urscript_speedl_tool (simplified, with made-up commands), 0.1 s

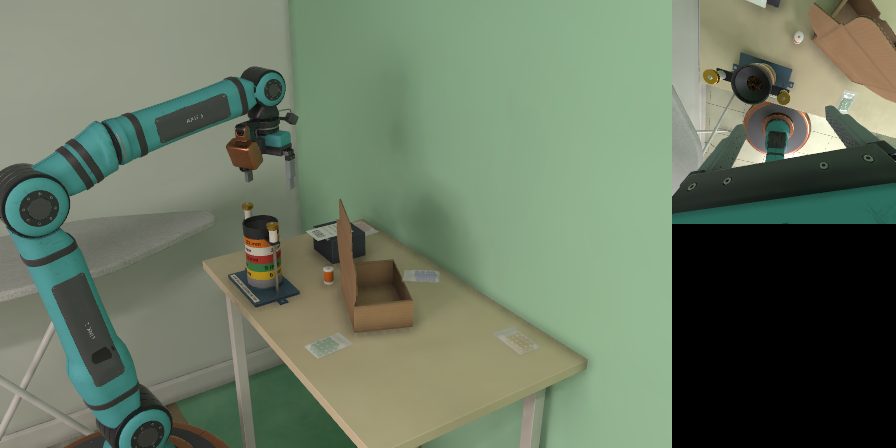R -177 547 1503, 0 100 0, 87 0 -50, 110. Camera 870, -1 41 91, 100 3 0

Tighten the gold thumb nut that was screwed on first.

halt
